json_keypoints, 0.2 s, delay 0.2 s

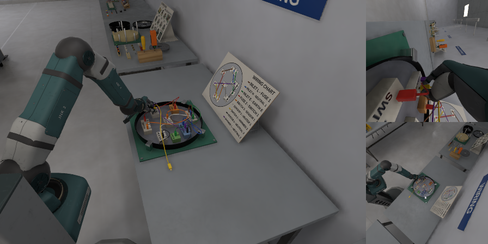R 642 -280 65, 27 -59 -76, 96 19 20, 0, tips 10 39 123, 18 59 126, 6 45 63. Base. Camera -295 -381 766, 76 -4 -65, -6 -100 0
{"arm": {"points": [609.8, -208.5, 156.3, 632.4, -281.6, 63.2, 651.7, -277.9, 67.2], "thumb": [9.7, 39.2, 122.5], "index": [17.9, 59.1, 126.4], "middle": [6.5, 45.1, 63.3]}, "base": [0.0, 0.0, 0.000]}

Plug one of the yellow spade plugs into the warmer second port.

{"arm": {"points": [621.6, -205.3, 171.5, 631.2, -284.6, 80.8, 659.4, -276.0, 81.1], "thumb": [16.6, 28.6, 124.4], "index": [15.5, 63.5, 126.1], "middle": [6.5, 43.8, 74.3]}, "base": [-0.1, 0.0, 0.000]}
